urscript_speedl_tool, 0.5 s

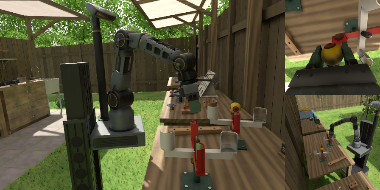R 205 212 758, 21 98 -4, -19 0 -98, 50. Base. Camera 468, -1 19 98, 100 5 0

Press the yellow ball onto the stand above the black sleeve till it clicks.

speedl(in_tool([-0.002, 0.208, 0.047, -0.02, -0.01, 0.09]), a=5)
rq_move(147)
set_base([0.000, 0.000, 0.000])
